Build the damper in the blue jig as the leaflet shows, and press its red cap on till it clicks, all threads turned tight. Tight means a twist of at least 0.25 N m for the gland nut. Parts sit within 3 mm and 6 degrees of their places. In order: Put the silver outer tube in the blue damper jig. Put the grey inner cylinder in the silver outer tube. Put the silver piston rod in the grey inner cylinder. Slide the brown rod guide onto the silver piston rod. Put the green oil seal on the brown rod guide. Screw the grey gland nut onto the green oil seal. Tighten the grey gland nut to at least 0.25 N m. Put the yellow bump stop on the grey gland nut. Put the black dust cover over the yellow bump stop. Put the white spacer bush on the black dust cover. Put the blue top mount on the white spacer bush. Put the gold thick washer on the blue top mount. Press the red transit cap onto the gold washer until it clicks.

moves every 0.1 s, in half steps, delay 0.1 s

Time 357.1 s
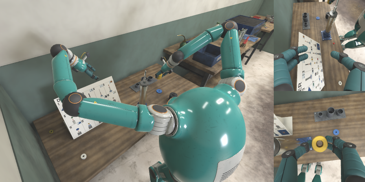C541 R547648475467586539576500565032t500475645i512523646m488525647e633563459 L443628428554577535555500416057t500537636i512463637m488463637e447605346

R473400511500472500500
R468404500500470500500
R462408487500470502500e501490490
R453424466500472502500
R447442444502474500500
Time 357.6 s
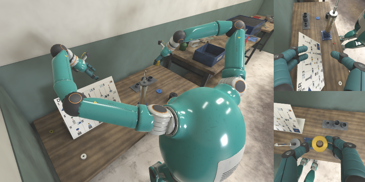C541 R538622474458586529557501582032t500475645i512523646m488524647e636561457 L443628428554577535555500416057t500537636i512463637m488463637e447605346

R442468429502476500500
R445490420500478500500
R452502423498478500500e456488485
R457506435500480502500
R472516457500486502500
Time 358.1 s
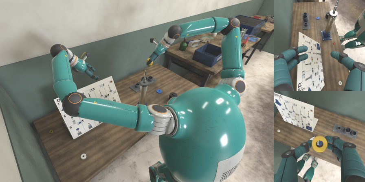C541 R525616456454586520539500592032t500475645i512523646m488524647e626558454 L443628428554577535555500416057t500537636i512463637m488463637e447605346

R487526477500490500500
R497518494
R500506500498498500500
hold
hold
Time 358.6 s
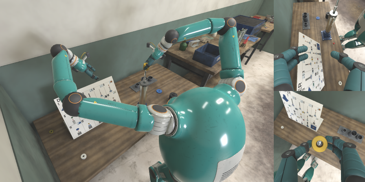C541 R521620450452586516532500595032t500475645i512523646m488524647e621559454 L443628428554577535555500416057t500537636i512463637m488463637e447605346

R498504500501500494500
R496508502501500490500
R494514501501500490500
R498518500
R500520500
